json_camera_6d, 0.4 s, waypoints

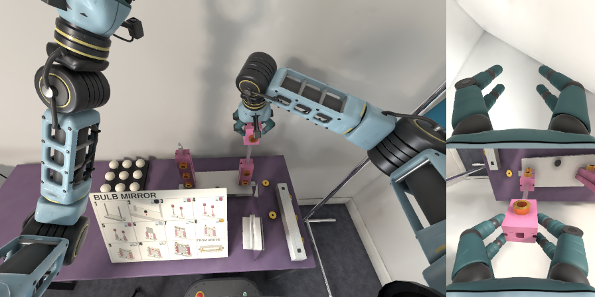R 93 -67 592, 12 36 92, -99 7 10, 44, tips 18 -29 130, 19 31 131, -19 31 131, -19 -29 131. L -118 -265 197, 45 -80 -39, -83 -54 14, 56, tips 18 36 131, 19 -36 131, -19 -37 131, -19 36 131. Base. Head -2 52. Camera 1546, 0 -61 -79
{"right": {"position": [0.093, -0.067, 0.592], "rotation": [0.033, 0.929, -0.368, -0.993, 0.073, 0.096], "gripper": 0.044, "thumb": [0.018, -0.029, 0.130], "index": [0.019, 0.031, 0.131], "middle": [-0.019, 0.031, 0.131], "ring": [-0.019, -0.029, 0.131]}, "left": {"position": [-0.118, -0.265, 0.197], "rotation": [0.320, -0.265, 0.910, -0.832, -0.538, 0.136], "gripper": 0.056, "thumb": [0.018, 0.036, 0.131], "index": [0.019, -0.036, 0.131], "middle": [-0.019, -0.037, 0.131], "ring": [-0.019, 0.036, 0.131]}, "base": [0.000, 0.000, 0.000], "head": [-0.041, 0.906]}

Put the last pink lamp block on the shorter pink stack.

{"right": {"position": [0.094, -0.020, 0.655], "rotation": [0.033, 0.930, -0.367, -0.993, 0.072, 0.093], "gripper": 0.029, "thumb": [0.018, -0.010, 0.125], "index": [0.019, -0.002, 0.119], "middle": [-0.019, -0.002, 0.119], "ring": [-0.019, 0.002, 0.119]}, "left": {"position": [-0.117, -0.265, 0.197], "rotation": [0.319, -0.266, 0.910, -0.832, -0.539, 0.134], "gripper": 0.056, "thumb": [0.018, 0.037, 0.131], "index": [0.019, -0.037, 0.131], "middle": [-0.019, -0.037, 0.131], "ring": [-0.019, 0.037, 0.131]}, "base": [0.000, 0.000, 0.000], "head": [-0.041, 0.906]}
